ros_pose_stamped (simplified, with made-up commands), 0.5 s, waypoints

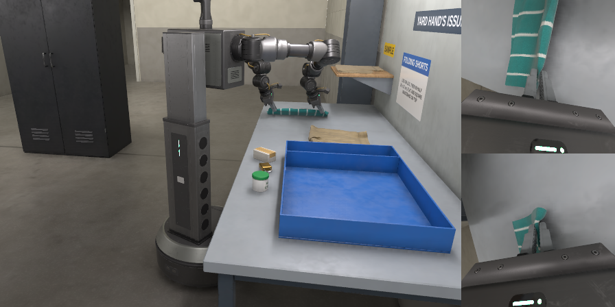R 604 -408 866, 54 -22 -81, -81 -40 -43, 8. L 478 -164 866, 53 -16 -83, -81 -40 -44, 8. Base. Camera -1432 -1216 1359, 76 55 -34, 58 -81 0
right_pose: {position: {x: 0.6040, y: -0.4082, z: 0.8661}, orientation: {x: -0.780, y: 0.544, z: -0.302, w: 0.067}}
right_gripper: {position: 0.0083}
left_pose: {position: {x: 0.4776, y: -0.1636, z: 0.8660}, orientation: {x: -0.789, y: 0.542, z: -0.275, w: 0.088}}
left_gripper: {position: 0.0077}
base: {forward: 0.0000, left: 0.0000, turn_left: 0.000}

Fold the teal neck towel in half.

right_pose: {position: {x: 0.5901, y: -0.4151, z: 0.8506}, orientation: {x: -0.775, y: 0.545, z: -0.308, w: 0.082}}
right_gripper: {position: 0.0041}
left_pose: {position: {x: 0.4629, y: -0.1698, z: 0.8495}, orientation: {x: -0.784, y: 0.543, z: -0.281, w: 0.103}}
left_gripper: {position: 0.0073}
